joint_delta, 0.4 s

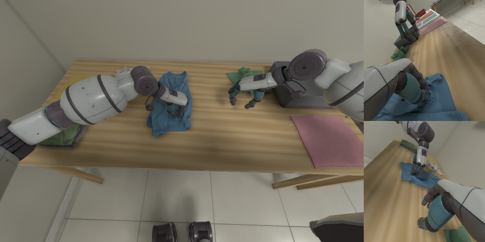R joints 60 75 -42 119 90 -55 -26, 584 -305 906, 1 0 -100, 50 87 1, 40, tips 21 28 153, 30 88 154, 5 89 154. L joints 81 40 -71 112 72 -60 -14, 600 -16 830, 0 1 -100, -19 98 1, 0, tips 20 -47 153, 30 -64 155, 6 -63 155. Torso joints 444. Base. Head -5 57. Camera 203 -6 1386, 54 -4 -84, -8 -100 0

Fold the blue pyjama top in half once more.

R500500500500500500500499t500500500m500500500 L501500500500500499500547t501522500i500472500m500472500 B500500500 E501500
